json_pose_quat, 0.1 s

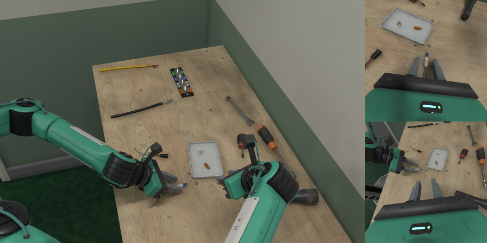R 501 -539 178, 35 63 -69, 88 -48 1, 28. L 517 -374 24, 57 -47 -67, -64 -77 -1, 34. Camera -75 -743 944, 63 36 -69, 49 -87 -1
{"right": {"position": [0.501, -0.539, 0.178], "rotation": [0.198, -0.791, -0.469, -0.340], "gripper": 0.028}, "left": {"position": [0.517, -0.374, 0.024], "rotation": [0.134, 0.860, -0.312, 0.380], "gripper": 0.034}}

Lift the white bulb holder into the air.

{"left": {"position": [0.519, -0.375, 0.018], "rotation": [0.135, 0.860, -0.312, 0.381]}}
